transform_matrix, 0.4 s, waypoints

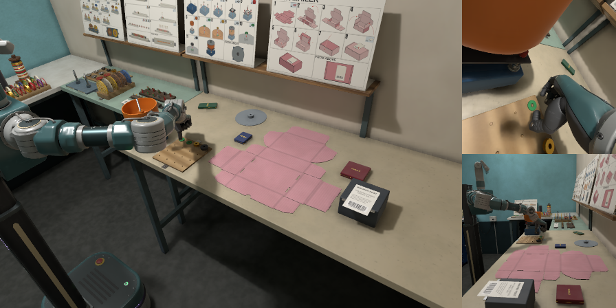R 601 -180 34, 1 0 -100, 75 67 1, 21, tips 16 22 106, 17 71 107, 6 43 74, -10 40 66, -21 39 60. Base. Camera -201 -1170 834, 60 53 -60, 61 -79 -9
matrix: -0.666 0.746 0.006 0.601 0.746 0.666 0.003 -0.180 -0.002 0.006 -1.000 0.034; gripper: 0.021; thumb: 0.016 0.022 0.106; index: 0.017 0.071 0.107; middle: 0.006 0.043 0.074; ring: -0.010 0.040 0.066; little: -0.021 0.039 0.060
base: 0.000 0.000 0.000

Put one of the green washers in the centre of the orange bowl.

matrix: -0.666 0.746 0.006 0.602 0.746 0.666 0.002 -0.179 -0.002 0.006 -1.000 0.003; index: 0.017 0.072 0.107; middle: 0.006 0.044 0.074; ring: -0.010 0.040 0.067; little: -0.021 0.040 0.060
